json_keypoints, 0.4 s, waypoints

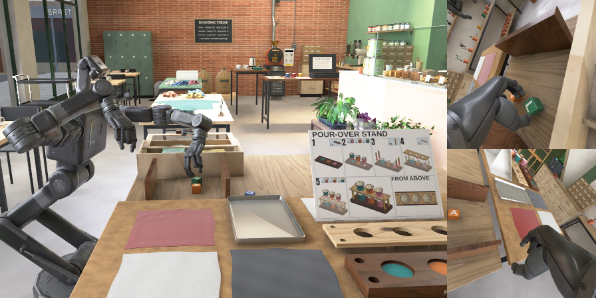R 400 -385 1032, 0 1 -100, 83 -55 0, 26, tips 16 18 124, 15 75 125, 6 44 74, -10 40 66, -22 39 60. L 605 -131 862, 24 -9 -97, 45 89 3, 44, tips 15 -18 124, 23 -77 125, 6 -77 125, -10 -40 66, -21 -39 59. Base. Camera 899 -1699 1391, -11 96 -26, 99 11 0
{"right": {"points": [399.6, -385.9, 1152.0, 380.5, -372.2, 1032.1, 418.8, -397.7, 1031.9], "thumb": [15.6, 18.4, 124.3], "index": [15.3, 75.4, 125.0], "middle": [6.3, 43.5, 73.7], "ring": [-9.8, 39.9, 66.1], "little": [-21.6, 38.8, 59.8]}, "left": {"points": [575.8, -120.8, 977.5, 619.4, -102.4, 862.7, 590.5, -159.6, 860.5], "thumb": [15.2, -17.8, 124.0], "index": [23.3, -77.0, 125.1], "middle": [5.9, -76.9, 125.1], "ring": [-9.9, -40.3, 65.9], "little": [-21.0, -39.0, 59.3]}, "base": [0.0, 0.0, 0.000]}

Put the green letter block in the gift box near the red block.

{"right": {"points": [399.6, -386.1, 1152.0, 380.4, -372.3, 1032.1, 418.9, -398.0, 1031.9], "thumb": [15.7, 18.6, 124.3], "middle": [6.3, 43.5, 73.9], "little": [-21.4, 38.8, 59.9]}, "left": {"points": [574.0, -120.8, 951.4, 618.8, -101.6, 836.9, 589.1, -160.1, 834.3], "thumb": [15.2, -16.5, 124.0], "index": [24.3, -77.6, 125.1], "middle": [6.0, -77.2, 125.8], "ring": [-9.9, -40.3, 66.9], "little": [-20.5, -39.0, 59.6]}}
